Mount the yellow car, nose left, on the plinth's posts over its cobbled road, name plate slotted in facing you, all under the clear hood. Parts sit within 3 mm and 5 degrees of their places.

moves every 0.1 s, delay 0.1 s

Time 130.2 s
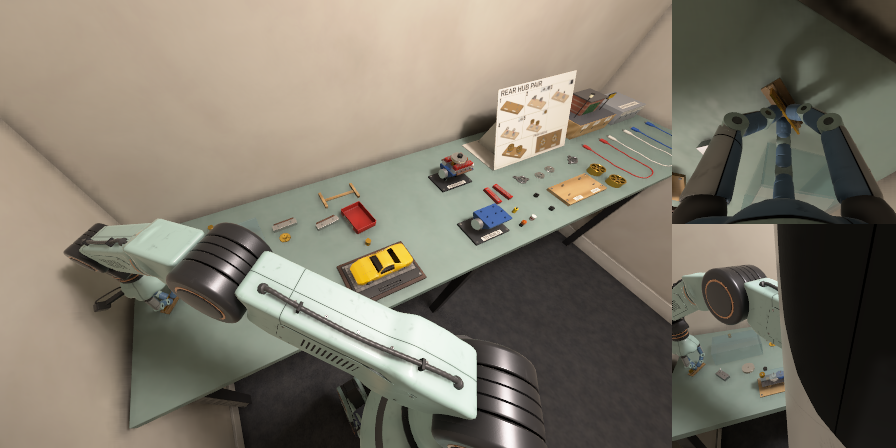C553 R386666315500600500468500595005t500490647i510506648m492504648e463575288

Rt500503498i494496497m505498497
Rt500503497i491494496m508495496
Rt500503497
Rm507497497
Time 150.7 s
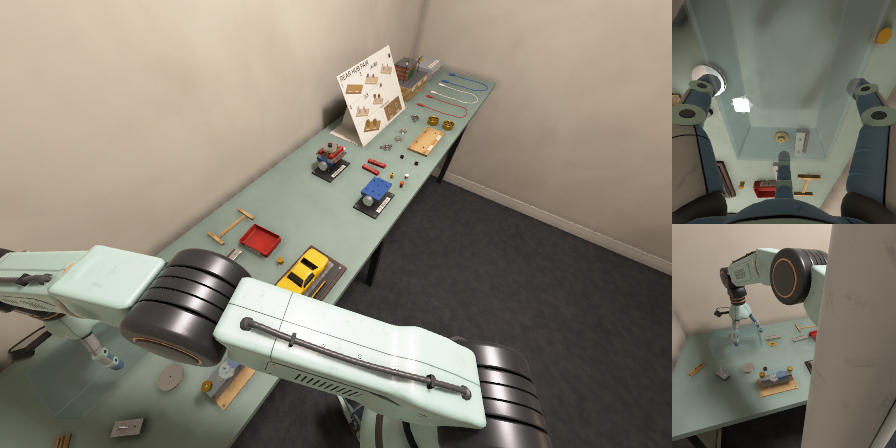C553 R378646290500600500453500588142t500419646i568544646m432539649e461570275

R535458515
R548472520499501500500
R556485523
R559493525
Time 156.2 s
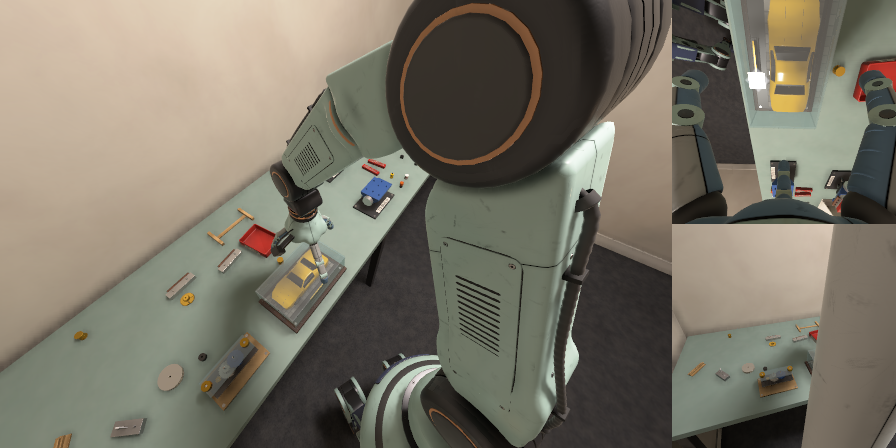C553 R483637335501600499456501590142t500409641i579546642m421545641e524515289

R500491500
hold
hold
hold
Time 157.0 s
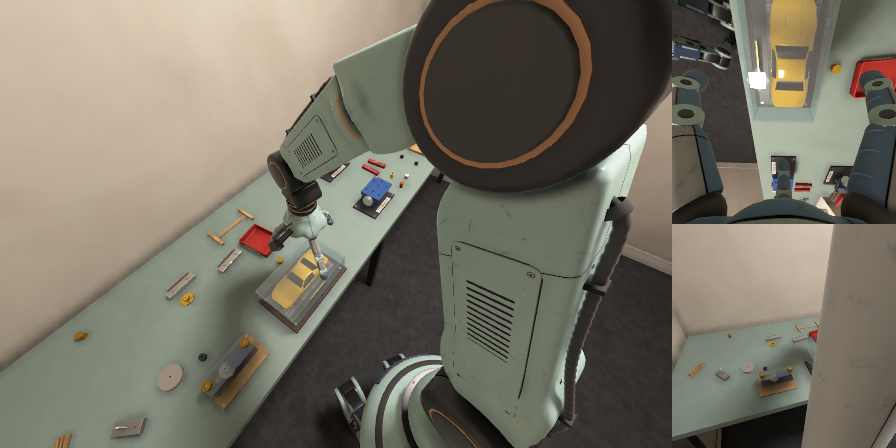C553 R484633335501600499456501590142t500409641i579546642m421545641e526513286

hold
hold
hold
hold
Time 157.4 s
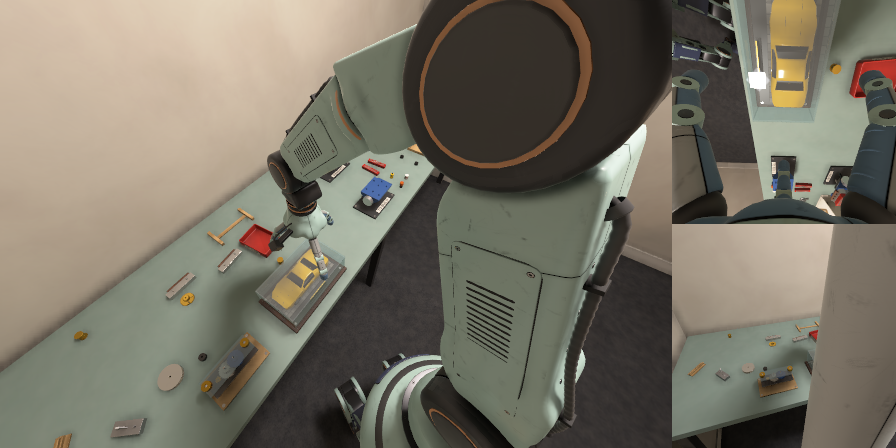C553 R484633335501600499456501590142t500409641i579546642m421545641e526513286

done
